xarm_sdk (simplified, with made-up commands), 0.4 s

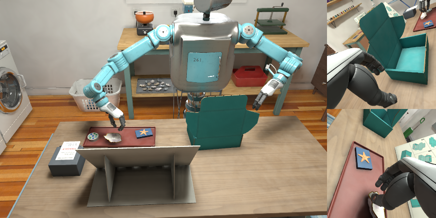R 484 -489 855, 1 0 -100, 48 88 0, 17, tips 16 30 123, 21 61 124, 4 63 125. L 482 208 965, -6 -24 -97, -74 67 -12, 60, tips 15 -9 125, 21 -84 125, 4 -84 125. Base. Camera 1404 -299 1592, -82 4 -57, 5 100 0
right.set_servo_cartesian([484.4, -488.5, 854.8, 180.0, 0.4, 151.3])
right.set_gripper_position(152)
right.move_thumb(15.8, 29.9, 123.1)
right.move_index(21.2, 60.9, 124.3)
right.move_middle(4.0, 63.4, 124.7)
left.set_servo_cartesian([481.6, 208.1, 965.1, -172.8, -12.7, -133.8])
left.set_gripper_position(531)
left.move_thumb(15.0, -9.2, 124.5)
left.move_index(20.7, -84.2, 125.4)
left.move_middle(4.2, -84.2, 125.0)
base.move(0.0, 0.0, 0.0)

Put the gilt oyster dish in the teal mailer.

right.set_servo_cartesian([484.3, -428.8, 873.1, 179.9, 0.1, 154.9])
right.set_gripper_position(100)
right.move_thumb(14.8, 32.2, 124.1)
right.move_index(21.2, 58.5, 125.2)
right.move_middle(4.0, 59.4, 125.5)
left.set_servo_cartesian([481.4, 208.2, 964.9, -172.8, -12.7, -133.8])
left.move_thumb(14.6, -9.6, 124.5)
left.move_index(20.6, -84.4, 125.4)
left.move_middle(4.2, -84.4, 125.0)
base.move(-0.1, 0.1, 0.0)
